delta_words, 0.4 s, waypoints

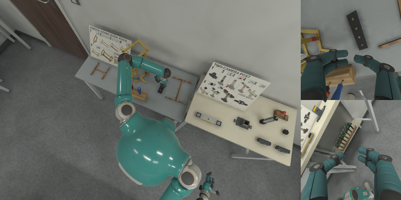R 454 1221 -166, 57 58 59, 24 56 -79, 34, tips 0 -26 145, 12 25 146, -12 25 146. L 89 1165 567, -13 98 16, 63 20 -75, 12, tips 0 15 130, 12 -14 131, -12 -14 130. Base. Camera 1295, 1 94 33, 100 -1 0

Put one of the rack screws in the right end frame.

R right 0 open 1t500500500i500500500m500499500 L right 9 down 98 near 27 tipnear 10 ccw 1 tipright 6 open 1t500500499i500500500m500500500 B500500500
